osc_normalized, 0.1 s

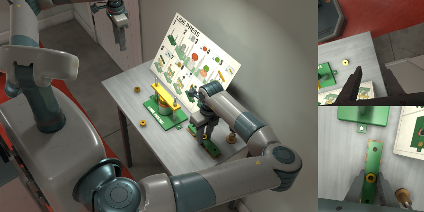R 557 -67 27, 0 0 -100, 99 -11 0, 32. L 534 452 189, 0 0 -100, 22 98 0, 47. Base. Camera -43 -534 1078, 41 51 -76, 77 -63 -1

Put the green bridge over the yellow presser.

[0.000, -0.001, 0.031, 0.000, 0.000, 0.000, 1.00, 0.000, 0.000, 0.000, 0.000, 0.000, 0.000, 0.26, 0.000, 0.000, 0.000]
